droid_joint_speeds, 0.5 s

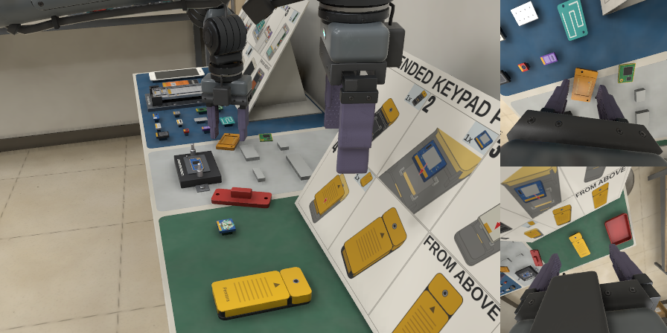R joints 0 0 -10 102 2 -102 8, 426 -181 249, 0 0 -100, 0 -100 0, 94. L joints -12 29 -18 79 -38 -50 -46, 270 322 25, 0 0 -100, 98 -22 0, 52. Torso joints 757. Base. Camera 342 -659 475, -3 88 -48, 100 2 -2

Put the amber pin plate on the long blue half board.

[0.00, 0.00, 0.00, 0.00, 0.00, 0.00, 0.00, 0.00, 0.03, -0.01, -0.04, -0.07, 0.06, 0.04, -0.04, 0.44, 0.000, 0.000, 0.000, 0.000]
